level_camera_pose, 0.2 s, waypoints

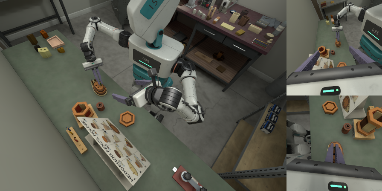R -266 829 635, 27 84 -47, -87 0 -50, 8. L -39 523 368, -59 60 54, 72 10 69, 128. Base. Camera 1789, 6 84 54, 100 -7 0
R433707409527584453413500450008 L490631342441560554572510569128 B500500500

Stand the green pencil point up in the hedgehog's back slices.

R433708409526585454413500450023
